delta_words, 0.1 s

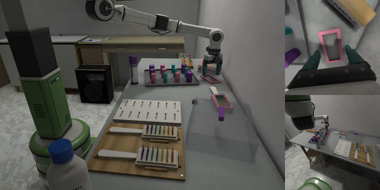R 405 426 1113, 0 100 0, 97 0 25, 83. Base. Camera 1314, -1 45 89, 100 3 0

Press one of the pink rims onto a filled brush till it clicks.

R down 17 tipaway 0
